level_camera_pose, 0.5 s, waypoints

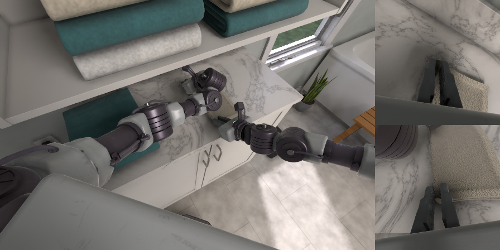R 112 578 411, -48 54 69, 83 1 56, 13. L -18 577 620, -48 62 62, 74 -9 67, 10. Camera 1479, 0 83 55, 100 0 0
R528645353452554569583501556013 L495644405452562562574491567010

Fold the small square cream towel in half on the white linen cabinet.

R528635349451553569582502557052 L494635402446559560570492571052
